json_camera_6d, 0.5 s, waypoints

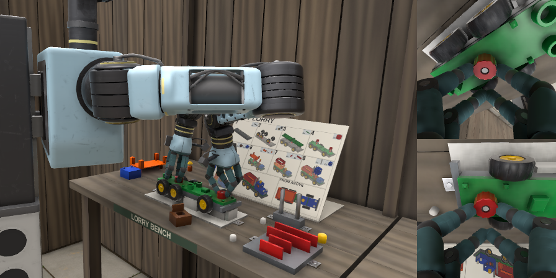R 51 142 961, 10 94 33, -74 -15 66, 19, tips 18 -18 130, 19 17 130, -19 5 130, -19 -4 130. L -112 117 1066, -24 96 13, 20 18 -96, 22, tips 18 17 131, 19 -21 131, -19 -5 130, -19 5 130. Base. Camera 389, 4 -98 -18
{"right": {"position": [0.051, 0.142, 0.961], "rotation": [-0.667, 0.305, -0.680, -0.739, -0.150, 0.657], "gripper": 0.019, "thumb": [0.018, -0.018, 0.130], "index": [0.019, 0.017, 0.130], "middle": [-0.019, 0.005, 0.130], "ring": [-0.019, -0.004, 0.130]}, "left": {"position": [-0.112, 0.117, 1.066], "rotation": [0.949, 0.207, 0.239, 0.203, 0.183, -0.962], "gripper": 0.022, "thumb": [0.018, 0.017, 0.131], "index": [0.019, -0.021, 0.131], "middle": [-0.019, -0.005, 0.130], "ring": [-0.019, 0.005, 0.130]}, "base": [0.000, 0.000, 0.000]}

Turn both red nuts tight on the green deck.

{"right": {"position": [0.053, 0.142, 0.961], "rotation": [-0.670, 0.307, -0.676, -0.735, -0.148, 0.661], "gripper": 0.004, "thumb": [0.019, 0.004, 0.121], "index": [0.016, -0.020, 0.106], "middle": [-0.019, -0.031, 0.102], "ring": [-0.019, 0.031, 0.102]}, "left": {"position": [-0.111, 0.116, 1.071], "rotation": [0.969, 0.247, 0.009, -0.035, 0.174, -0.984], "gripper": 0.006, "thumb": [0.019, -0.004, 0.122], "index": [0.019, 0.010, 0.116], "middle": [-0.019, 0.022, 0.112], "ring": [-0.019, -0.022, 0.113]}, "base": [0.000, 0.000, 0.000]}
